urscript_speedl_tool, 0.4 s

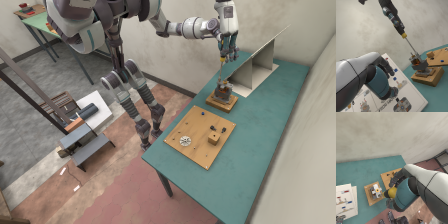R 208 375 685, 0 96 26, -1 26 -96, 41, tips 21 28 153, 34 89 155, 9 89 155. L 308 567 871, 22 79 -57, -27 61 74, 40, tips 21 -28 153, 30 -88 154, 6 -89 154. Base. Camera 1524, -9 76 65, 99 12 0

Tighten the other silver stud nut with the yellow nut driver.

speedl(in_tool([0.000, 0.000, 0.001, 0.00, -0.47, -1.75]), a=5) # right
rq_move(168) # right
set_thumb([0.000, 0.000, 0.000]) # right
set_index([0.000, 0.000, 0.000]) # right
set_middle([0.000, 0.000, 0.000]) # right
speedl(in_tool([0.000, 0.000, 0.000, 0.00, 0.00, 0.00]), a=5) # left
rq_move(169) # left
set_thumb([0.000, 0.000, 0.000]) # left
set_index([0.000, 0.000, 0.000]) # left
set_middle([0.000, 0.000, 0.000]) # left
set_base([0.000, 0.000, 0.000])
